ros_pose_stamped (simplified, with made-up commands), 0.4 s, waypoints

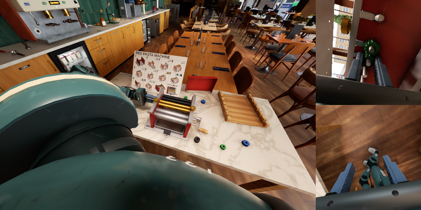R 256 -425 253, -3 0 -100, -82 -57 3, 59. L 388 424 118, 49 -87 0, 0 1 -100, 23. Base. Head 48 46. Camera 83 60 567, 46 52 -72, 75 -66 0
right_pose: {position: {x: 0.2556, y: -0.4248, z: 0.2534}, orientation: {x: 0.887, y: -0.462, z: -0.012, w: 0.009}}
right_gripper: {position: 0.0588}
left_pose: {position: {x: 0.3884, y: 0.4243, z: 0.1177}, orientation: {x: -0.178, y: 0.686, z: -0.682, w: 0.179}}
left_gripper: {position: 0.0233}
base: {forward: 0.0000, left: 0.0000, turn_left: 0.000}
head: {pan: 0.844, tilt: 0.805}

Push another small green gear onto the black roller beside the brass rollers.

right_pose: {position: {x: 0.2556, y: -0.4248, z: 0.2533}, orientation: {x: 0.887, y: -0.462, z: -0.012, w: 0.009}}
left_pose: {position: {x: 0.3884, y: 0.4257, z: 0.1177}, orientation: {x: -0.178, y: 0.686, z: -0.682, w: 0.179}}
left_gripper: {position: 0.0340}
base: {forward: 0.0001, left: -0.0001, turn_left: 0.000}
head: {pan: 0.842, tilt: 0.805}
